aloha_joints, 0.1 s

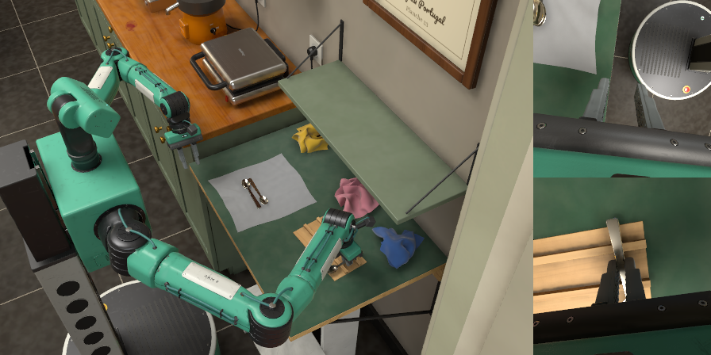R joints 81 58 -89 94 79 -73 31, 648 -373 17, 20 2 -98, 11 -99 0, 9. L joints 79 61 -78 140 93 -76 -13, 369 159 102, -1 -35 -94, -100 2 1, 33. Torso joints 541. Base. Camera 25 -1251 1504, 28 63 -72, 89 -45 -5
[1.372, 1.060, -1.362, 2.452, 1.617, -1.322, -0.221, 0.30, 1.417, 1.015, -1.559, 1.644, 1.374, -1.281, 0.547, 0.08, 0.541, 0.000, 0.000, 0.000]

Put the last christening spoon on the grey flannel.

[1.372, 1.060, -1.362, 2.452, 1.617, -1.323, -0.221, 0.30, 1.420, 1.017, -1.556, 1.646, 1.377, -1.287, 0.546, 0.00, 0.541, 0.000, 0.000, 0.000]
